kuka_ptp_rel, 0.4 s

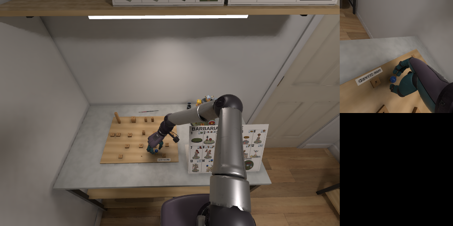R joints 12 79 41 82 -11 42 -106, 476 221 44, 0 0 -100, -48 88 0, 31, tips 14 24 124, 24 70 125, 6 70 125, -10 40 66, -21 39 59. Torso joints 856. Base. Camera 22 152 900, 66 -2 -75, -3 -100 0

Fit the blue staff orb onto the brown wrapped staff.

PTP_REL {A1 0.02, A2 0.32, A3 -0.11, A4 -0.12, A5 -0.07, A6 -0.14, A7 -0.19}
GRIP(30.8)
